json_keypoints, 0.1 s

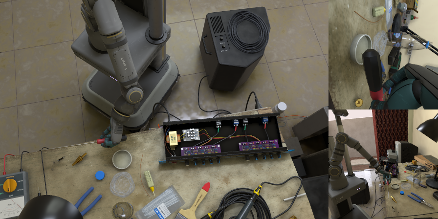R 404 254 767, 53 -54 -65, 71 71 -1, 5, tips 13 28 104, 13 53 105, 5 37 53. Camera 464 552 1806, -25 -17 -95, -56 83 0
{"arm": {"points": [340.2, 318.4, 846.0, 395.3, 245.2, 767.5, 412.8, 262.8, 767.4], "thumb": [13.4, 27.8, 103.9], "index": [13.3, 53.2, 104.8], "middle": [5.2, 37.3, 52.8]}}

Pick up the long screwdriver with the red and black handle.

{"arm": {"points": [328.7, 338.0, 908.1, 378.5, 274.2, 819.0, 392.4, 288.6, 818.6], "thumb": [14.8, 39.9, 99.8], "index": [14.7, 41.8, 101.0], "middle": [5.2, 37.4, 52.6]}}
